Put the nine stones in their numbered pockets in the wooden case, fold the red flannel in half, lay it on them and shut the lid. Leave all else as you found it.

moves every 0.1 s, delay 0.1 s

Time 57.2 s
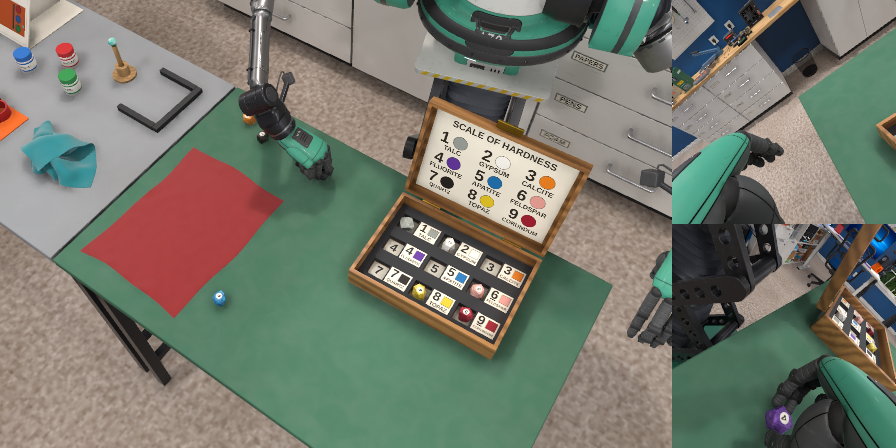C557 R480777466500600500593500463022t515525624i524563625m506562625r490540566l479539559e461704550 L615724359500600500549500587096t515512623i521394624m504394625r487393622l472396602e670715440

R501496498500499500500m500496499r500500497l501500497
R503488495500498500500i499494498m500495498r500500497
R508481488500495500500t500509498r500500497l501501497
R514478479500491500500r500500497
R520479472500488500500e487505467
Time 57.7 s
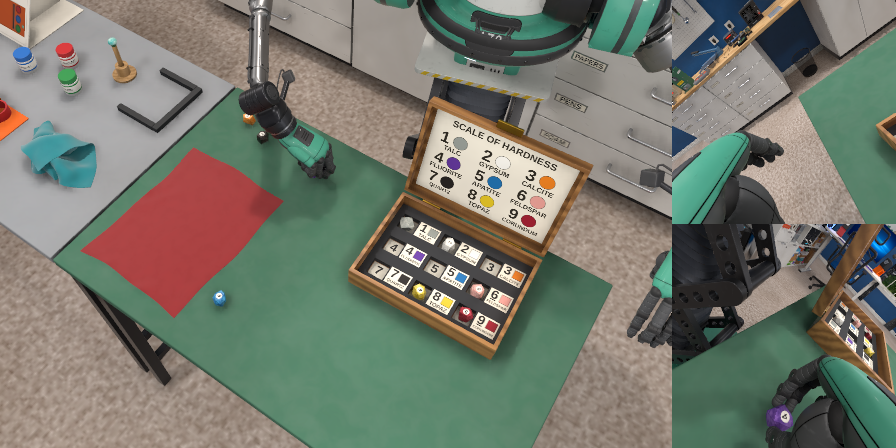C557 R482773464500600500594500466019t515528624i524562625m506563625r490540562l479539556e459703548 L615724359500600500549500587096t515512623i521394624m504394625r487393622l472396602e670715440

R524482469500486500500t501511497m499495498r500501497l500500498e496523463
R528484466500486500500t501513496i499494498m499494498l500500498e504535458
R530485464500485500500t501514496i499493498r500501498e509537452
R533485463499484500500r500501498l500501499
R535487462499483499500m500493497l500501499e513525443
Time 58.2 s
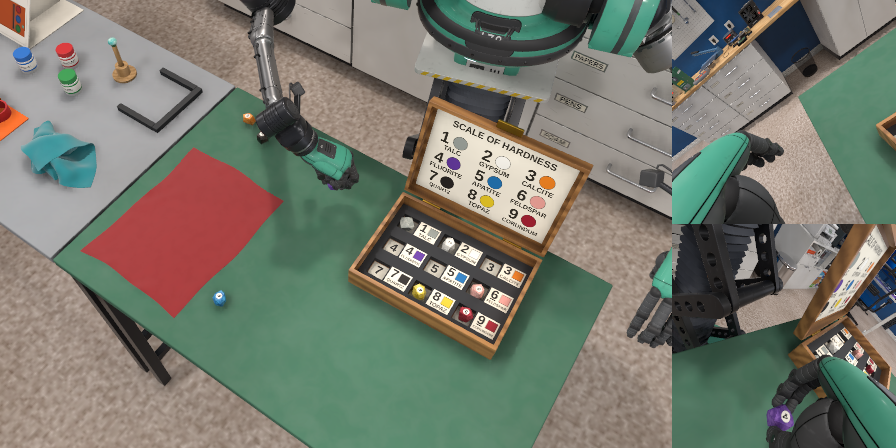C557 R494764448500600501599501489018t515529624i524562625m506563625r490541558l479540552e458714528 L615724359500600500549500587096t515512623i521394624m504394625r487393622l472396602e670716440

R536489462500484500500r500501499e515519441
R535491462500484500500
R536494463499483500500
R536498463499482500500r499501499l500501499
R534503465499483500500
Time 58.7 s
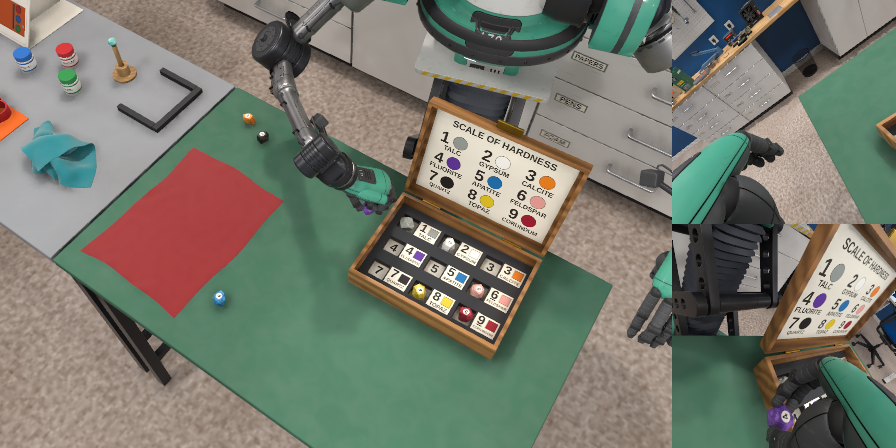C557 R511760429500600501598500519018t515529624i524562625m506563625r490542557l478541551e466724499 L615724359500600500549500587096t515512623i521394624m504394625r487393622l472396602e670716440

R526509471500486500500
R517512480500490500500
R508508490499495500500
hold
R500499500499500500500
